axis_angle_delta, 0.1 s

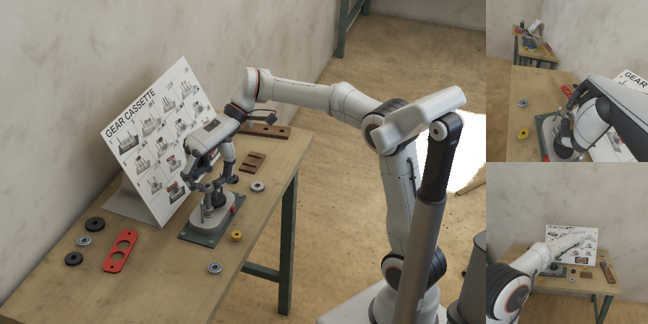R 518 273 119, -21 22 -95, 13 97 19, 14, tips 24 42 154, 25 90 157, 9 64 89, -15 62 79, -31 60 72. Base. Camera -624 947 1246, 65 -44 -62, -57 -82 -1

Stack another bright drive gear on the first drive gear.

position: 0.0 0.0 -0.4; rotation: 0.14 -0.09 0.99 2.5; gripper: 0.0; thumb: 0.1 1.1 -0.4; index: 0.2 -1.2 -0.5; middle: 0.0 0.0 0.0; ring: 0.0 0.0 0.0; little: 0.1 0.0 0.0
base: 0.0 0.0 0.0
